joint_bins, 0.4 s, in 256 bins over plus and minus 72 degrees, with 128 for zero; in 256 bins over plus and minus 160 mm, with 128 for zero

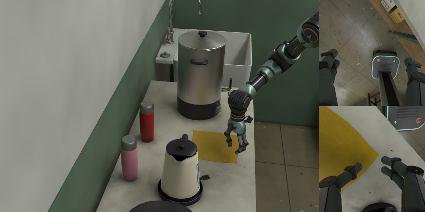R joints -27 40 111 37 -80 -76, 290 -383 75, 0 2 -100, 1 100 2, 37, tips 0 -28 145, 12 26 147, -12 26 147. L joints 25 0 81 0 -105 90, 545 237 162, 0 0 -100, 0 -100 0, 126, tips 0 75 145, 12 -74 147, -12 -74 147. Torso joints 873. Camera 1381 611 1161, -49 -70 -52, -82 57 0

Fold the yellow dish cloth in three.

131 118 119 120 131 121 76 128 128 128 128 128 128 128 128 128 128 128 128 128 128 128 255 128 128 128 128 128 128 128 128 128 128
